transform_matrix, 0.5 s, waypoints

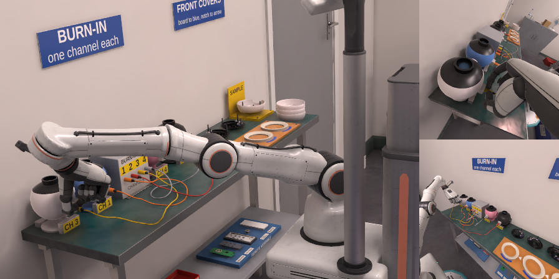R 613 424 860, 24 0 -97, -4 -100 -1, 0, tips 23 54 154, 32 79 158, 10 64 89, -14 61 80, -31 60 72. Base. Camera -492 1558 1537, 49 -82 -31, -87 -49 -7
matrix: 0.969 -0.043 0.243 0.613 -0.044 -0.999 -0.005 0.424 0.243 -0.006 -0.970 0.860; gripper: 0.000; thumb: 0.023 0.054 0.154; index: 0.032 0.079 0.158; middle: 0.010 0.064 0.089; ring: -0.014 0.061 0.080; little: -0.031 0.060 0.072
base: 0.000 0.000 0.000

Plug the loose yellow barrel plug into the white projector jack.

matrix: 0.969 -0.045 0.242 0.615 -0.044 -0.999 -0.010 0.420 0.242 -0.001 -0.970 0.860; thumb: 0.027 0.065 0.149; index: 0.028 0.069 0.151; ring: -0.015 0.062 0.079
